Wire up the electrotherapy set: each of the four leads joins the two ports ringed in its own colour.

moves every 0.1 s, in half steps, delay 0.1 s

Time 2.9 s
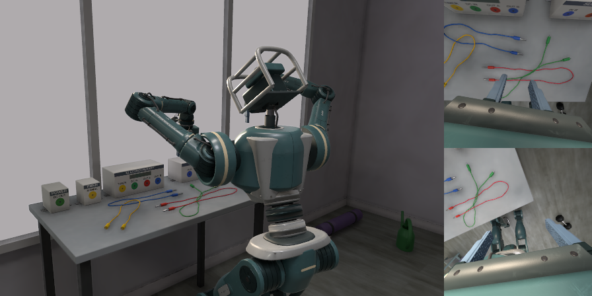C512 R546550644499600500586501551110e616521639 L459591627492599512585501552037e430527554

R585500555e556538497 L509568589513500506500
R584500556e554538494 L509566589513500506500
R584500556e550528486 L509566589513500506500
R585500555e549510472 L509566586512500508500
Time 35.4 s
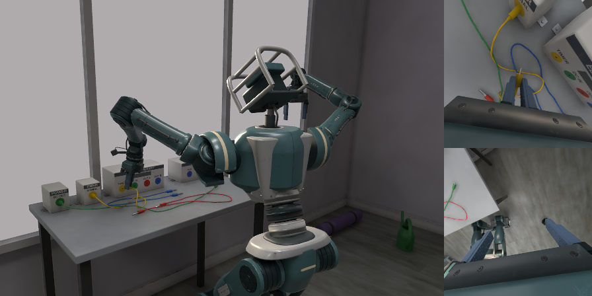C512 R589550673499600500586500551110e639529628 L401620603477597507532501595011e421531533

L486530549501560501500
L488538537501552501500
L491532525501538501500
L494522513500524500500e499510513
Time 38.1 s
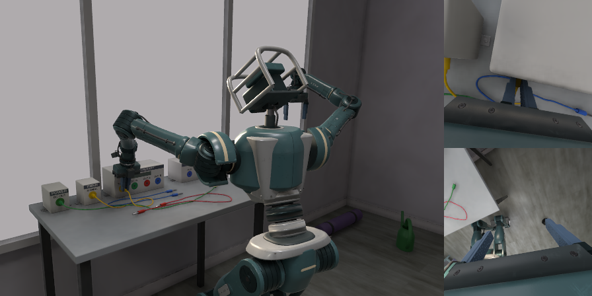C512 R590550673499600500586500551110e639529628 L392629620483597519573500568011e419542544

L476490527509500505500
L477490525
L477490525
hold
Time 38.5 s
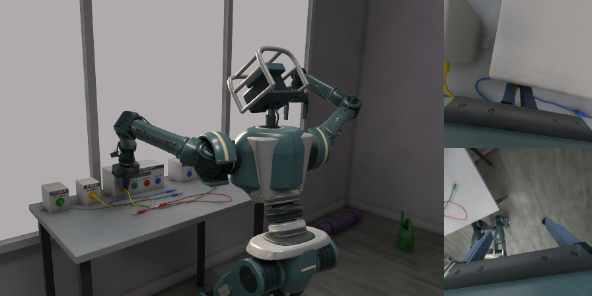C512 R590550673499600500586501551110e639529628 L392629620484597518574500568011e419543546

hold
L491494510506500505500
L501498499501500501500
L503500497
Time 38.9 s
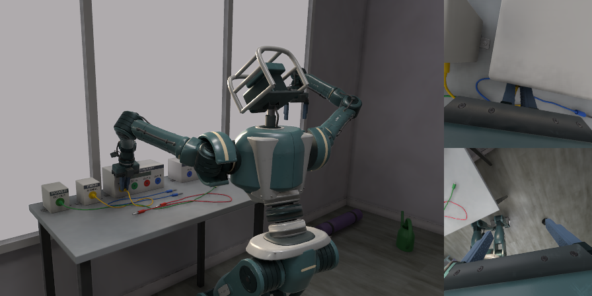C512 R589550673499600500586500551110e639529628 L392629620484597518574500568011e419542545

L503500497
L503500497500500500500
hold
L503500497499500499519
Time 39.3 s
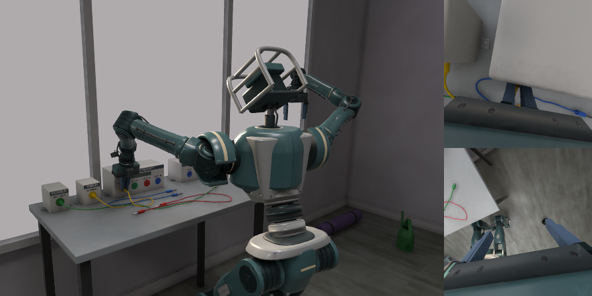C512 R589550673499600500586500551110e639529628 L392629620483597518574500568011e419542545

hold
L501498499
hold
L500498500
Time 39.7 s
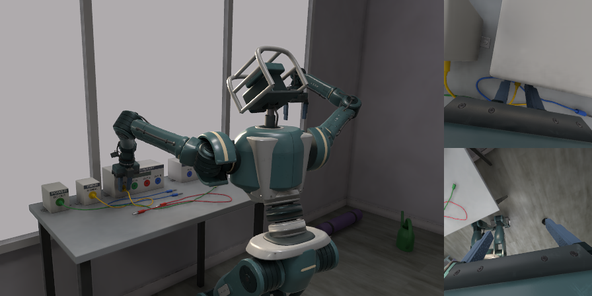C512 R589550673499600500586500551110e639529628 L392629620484597518574500568030e419542545

L503490497
L507478495
L516464485
L527454470
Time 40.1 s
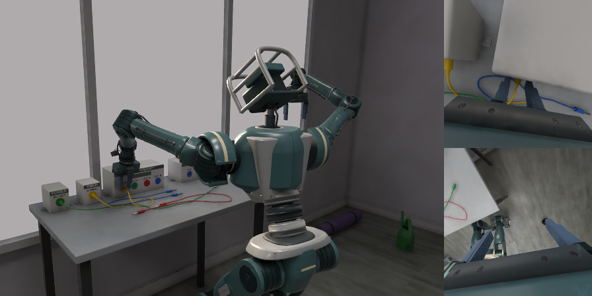C512 R589550673499600500586500551110e639529628 L394624618484597518574500568030e419539542

L541456454
L554462443
L558466439
L555470442
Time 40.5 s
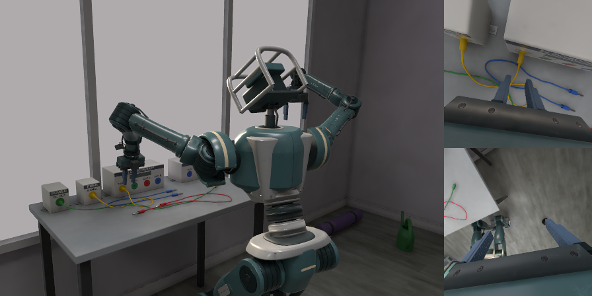C512 R589550673499600500586500551110e639529628 L403616608483597518574500568030e420532527

L543478455
L527486470
L512494487
hold
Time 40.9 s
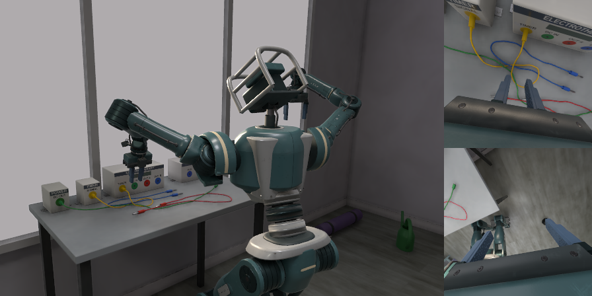C512 R589550673499600500586500551110e639529628 L410612600483597518574500568030e421530519

L500500500
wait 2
B500497500
B501491500
B502484499
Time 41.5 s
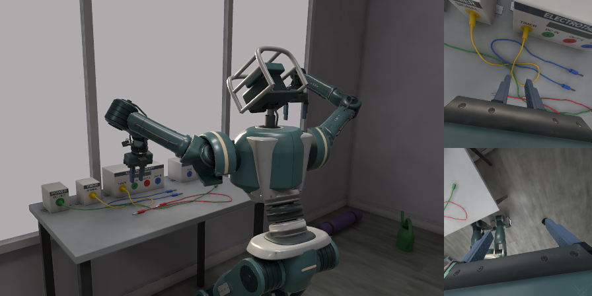C512 R590550673500600500586500551110e640529629 L411612600484597518574500568030e422530520

B503478499
B504473499
B504470500
B504468499
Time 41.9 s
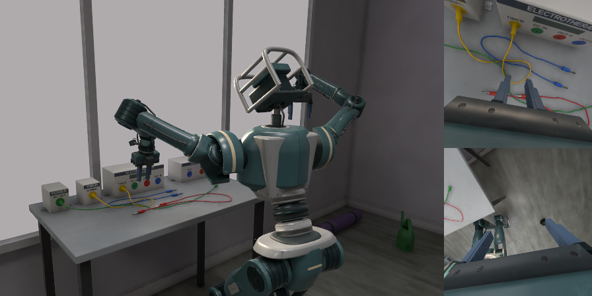C512 R600550681499600500586500551110e649529636 L421612608484597518574500568030e431530528

B505466499
B505466499
B504467499
B504470499
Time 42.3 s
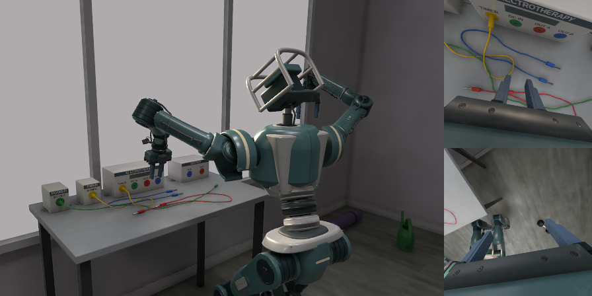C512 R611550689499600500586501551110e661529645 L431612617484597518574500567030e443530538

B504474500
B503478500
B502484500
B501490499
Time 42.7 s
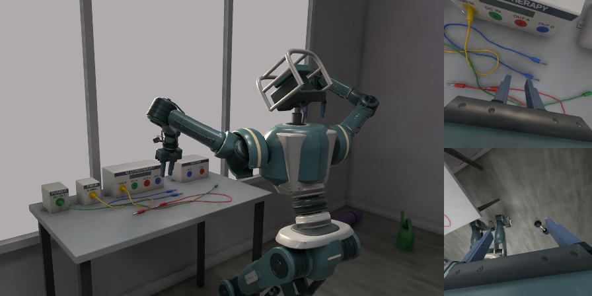C512 R620550696499600500586501551110e669529651 L440612624484597518574500567030e451530544

hold
hold
hold
hold
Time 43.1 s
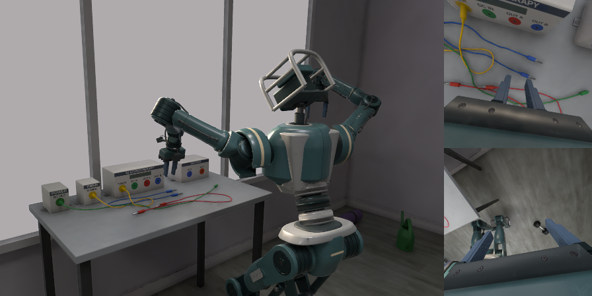C512 R621550697499600500586500550110e670529652 L442612625484597518574500567030e452530545

hold
hold
L497500497500498500500
L491498492500496500500
L484494485500492503500
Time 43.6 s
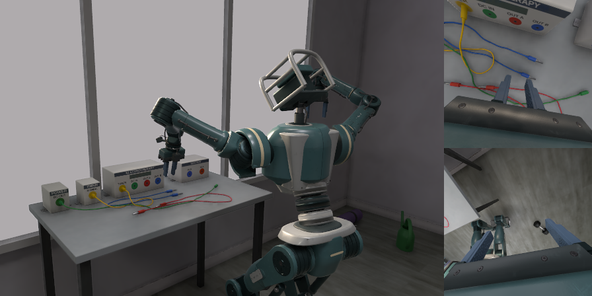C512 R621550697499600500586500551110e670529652 L441611624483597518573500568030e452530544

L475492477499486504500
L467490468499482504500e504496477
L461488460499478504500e505496470
L456488450499472504500e506498463
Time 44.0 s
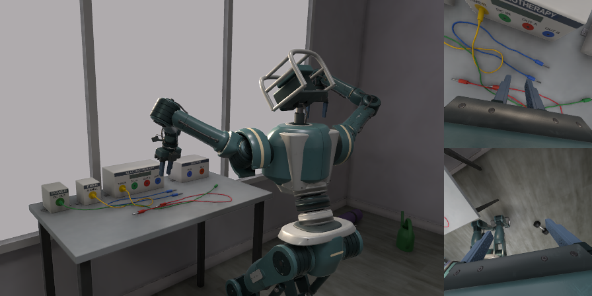C512 R621550697499600500586500551110e670529652 L435609619479596515565502576030e452530538

L454488443499468504500e507500458
L452488436502466504500e507504456
L453490432502462504500
L456496426500460503500
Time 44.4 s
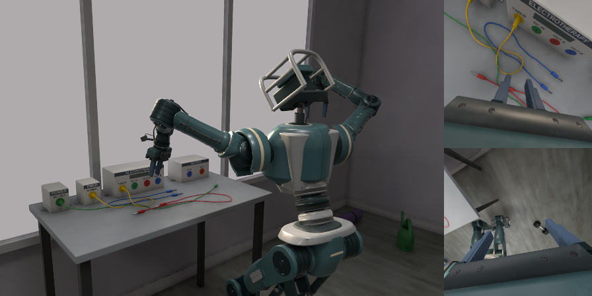C512 R621550697499600500586501551110e670529652 L424606606472596510544503590030e454531528

L460502425500458503500
L466506424501456501500
L471510424501456499500e509526454
L479518428501456499500e506534457
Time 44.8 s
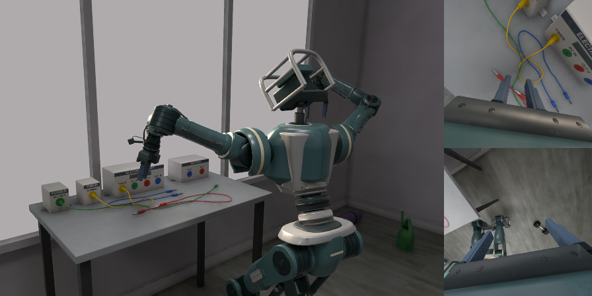C512 R621550697499600500586501550110e670529652 L416607589469595502513502599030e456536517

L486526434501458496500e503540460
L495530442501458496500e501544469
L500534452501460496500e500546473
L505536461500464494500e497550479
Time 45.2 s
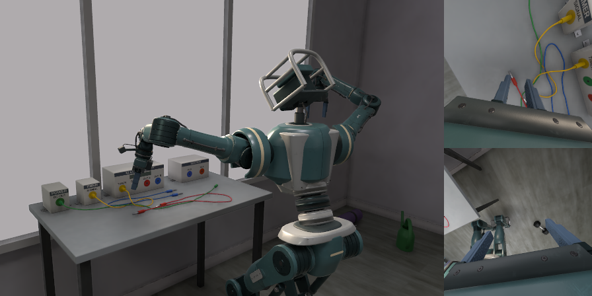C512 R621550697499600500586501550110e670529652 L413613575473596494480501598030e456546509

L508538473498466496500e495548488
L512538481498468496500e494552492
L514534491497470497500e490550502
L516532500497474500500e489546506
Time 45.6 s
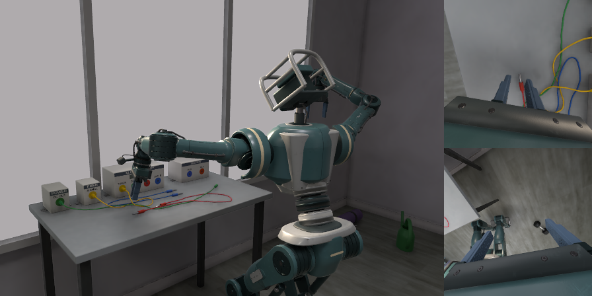C512 R621550697499600500586501551110e670529652 L415621569478597488456502590030e455556508

L516528506497478500500e488538513
L513522512497480500500e487532515
L511518515496482502500e486530522
L510512519496484504500
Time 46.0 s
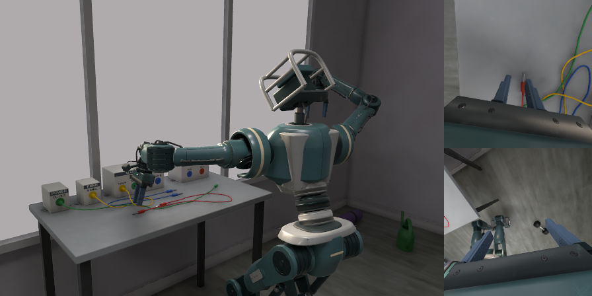C512 R621550697499600500586500550110e670529652 L418626571480596482441503581030e452564511

L508508518495486506500
L508506518496488507500
Re499500501 L505502518498490506500e490508520
L504498517498492506500
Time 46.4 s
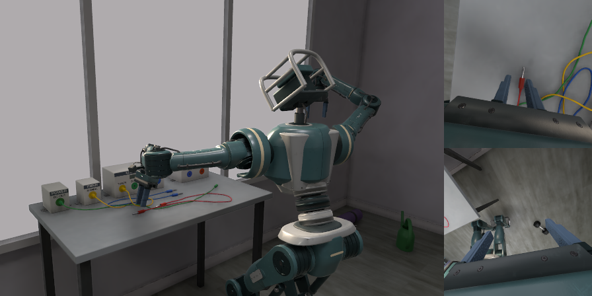C512 R621550697499600500586500551110e670529652 L420628575478595477433502574030e450568516

L501496517496492507500
L502498513496494507500
L501498508499496504500
L500496506500498503500
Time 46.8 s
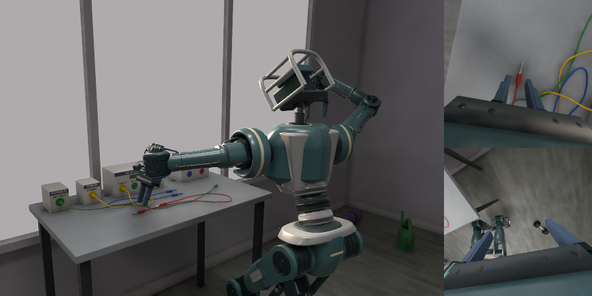C512 R621550697499600500586500551110e670529652 L421628578475593474429501570030e448570519

L499498504499498501500e496496507
hold
hold
hold
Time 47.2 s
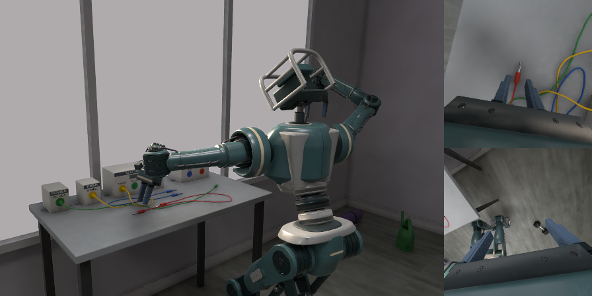C512 R621550697499600500586500551110e671529652 L420627579474593473428500570030e448569520

hold
L500506500501500501493
L499512499
L497522497
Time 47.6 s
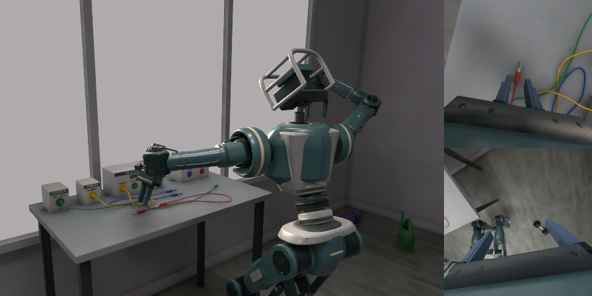C512 R621550697499600500586500551110e670529652 L420629578474593474428500570023e448569520

L497530497
L499532499
L500528500
L500520500
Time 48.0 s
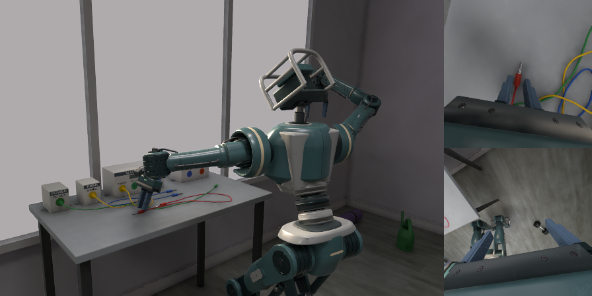C512 R621550697499600500586500550110e670529652 L420636578474593473428500570023e448570520

L500512500
hold
hold
L500500500500500500477
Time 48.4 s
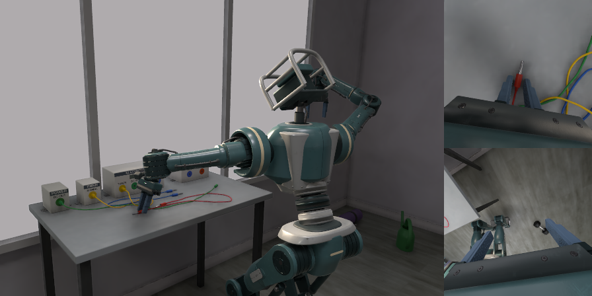C512 R621550697499600500586500551110e670529652 L420637578474593474428500570023e448571521

hold
hold
hold
hold
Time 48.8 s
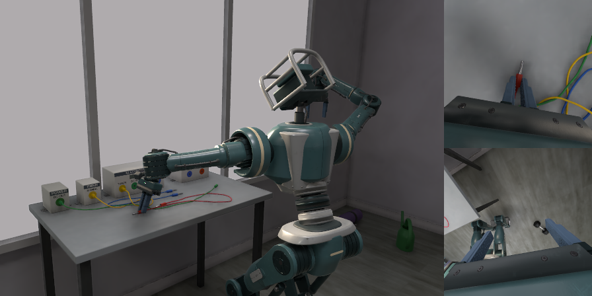C512 R621550697499600500586500551110e670529652 L420637578474593474428500570011e448571521

hold
L500490503
L502478504500502500500
L502458507500510500500
L501442511500520500500
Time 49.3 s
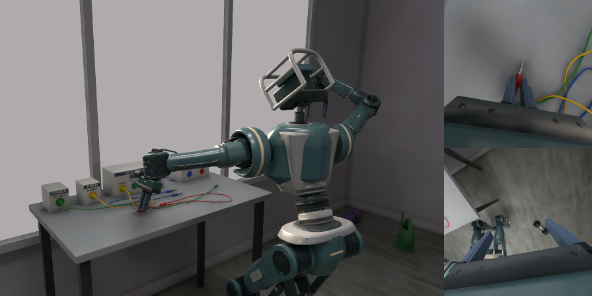C512 R621550697499600500586500551110e670529652 L420633579473593474429500571011e448570520

L501438523500534500500
L502446534500544500500
L503462554500552500500
L506480572499556501500
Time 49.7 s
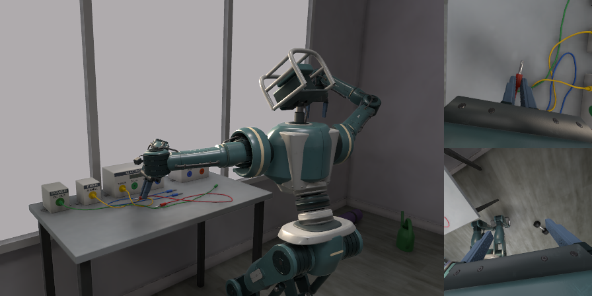C512 R621550697499600500586500551110e670529652 L420621585467593482452500588011e448569521

L505492585500558503500e485508541
L505498588500558500500e487504542
L506498590501558499500
L507500592500558500500
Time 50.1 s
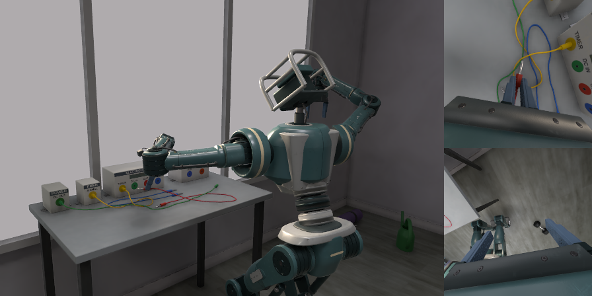C512 R621550697499600500586500550110e670529652 L422619606463593500500500600011e445571531

L508502590501556501500
L508502587503556500500
L504510581501558501500
L500520569501558501500
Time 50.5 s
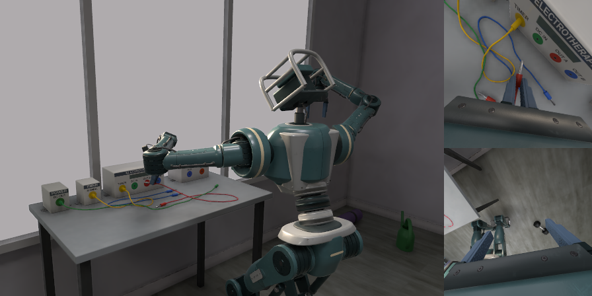C512 R621550697499600500586500551110e670529652 L423620623465593514537500593011e444573542

L499532552500554500500
L497536537500546500500
L496530523501534501500
L499520513501522501500
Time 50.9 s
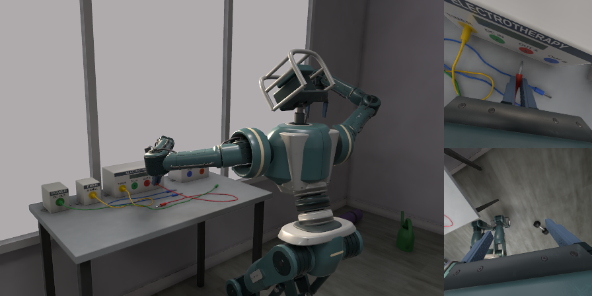C512 R621550697499600500586500551110e670529652 L423627634473593526569500573011e444576545

L499510504500510500500
hold
hold
hold
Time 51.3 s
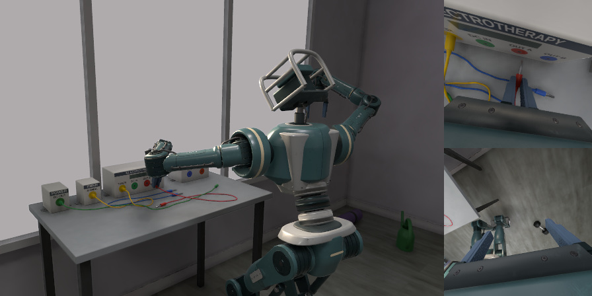C512 R621550697499600500586500550110e670529652 L423629635475593528574500568011e444577545

hold
L494498500
L486498501
L482496505
L482496505
L486498507e499492507
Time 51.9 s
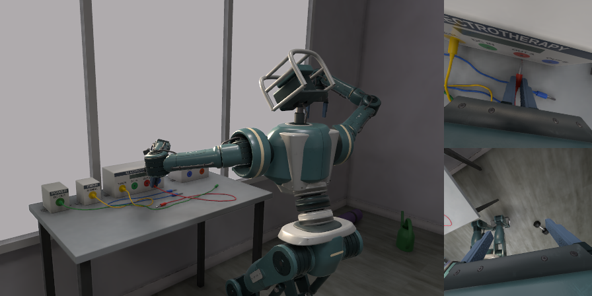C512 R621550697499600500586500550110e670529652 L420628635475593528573500568011e444577546

L492500509
L493500507
L495500506
hold
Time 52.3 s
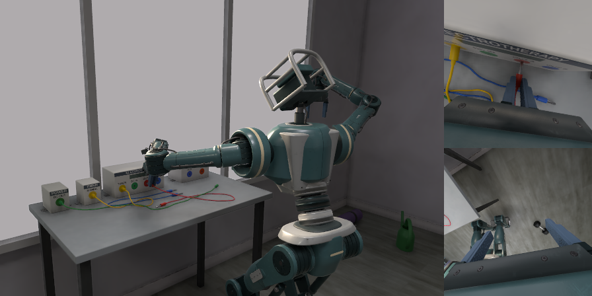C512 R621550697499600500586500551110e670529652 L418628637475593527573500568011e444576548

hold
hold
L496498507
L492498512
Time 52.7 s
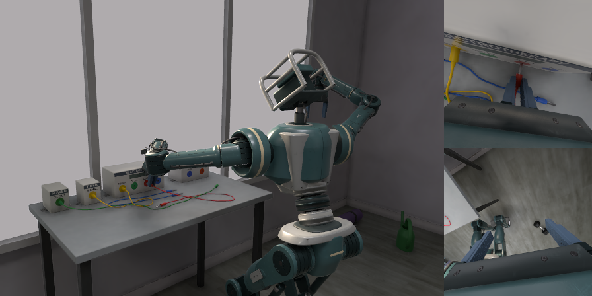C512 R621550697499600500586500551110e670529652 L417628637475593527573500568011e444576549

L488498516504500501500
L483496519507502504500
L479494524507502507500
L480492525507500507500
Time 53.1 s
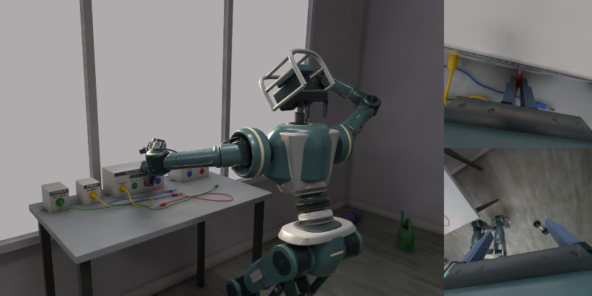C512 R621550697499600500586500551110e670529652 L415628640474592528574500568011e444576551

L478492528
L482492524
L483492522509500505500
hold
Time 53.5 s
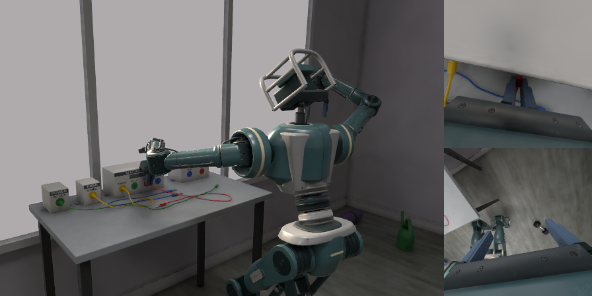C512 R621550696499600500586500551110e670529652 L413628641474593528573500568011e444577554

hold
L494494510506500502500
L503498500501500501500
L505498497500500500500
hold
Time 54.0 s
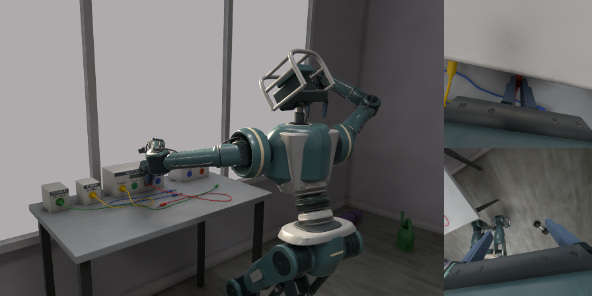C512 R621550697499600500586500550110e670529652 L413628641474593527573500568011e444577553

hold
L500498500500500500500
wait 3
L500500500
hold
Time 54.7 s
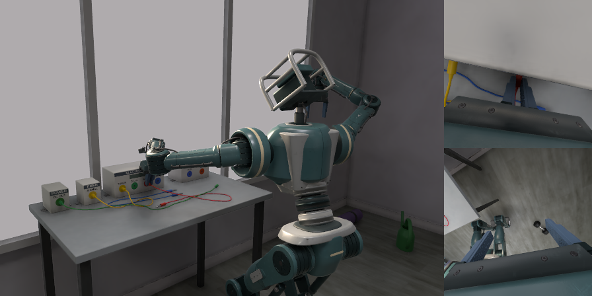C512 R621550697499600500586500551110e670529652 L413628641474593527573500568011e444577553

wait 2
L500500500500500500519
L501498499
L503498497
L503498497
